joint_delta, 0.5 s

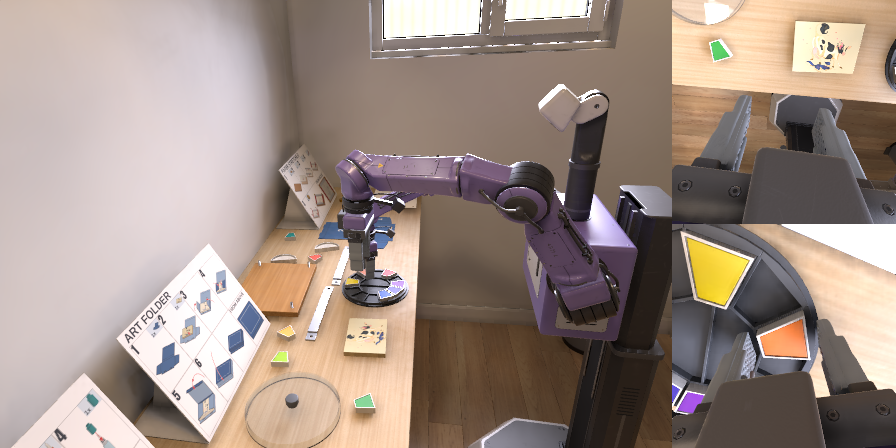R joints 104 29 61 70 -44 -89 28, 615 -200 27, 0 0 -100, 54 -84 0, 60. L joints 154 12 21 72 13 -105 46, 547 217 305, 0 0 -100, -5 -100 0, 59. Torso joints 647. Base. Camera 357 1144 816, 23 -88 -41, -97 -23 -6

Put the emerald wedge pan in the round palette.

R551504524495556414529500 L483684496670252661146500 B500500500
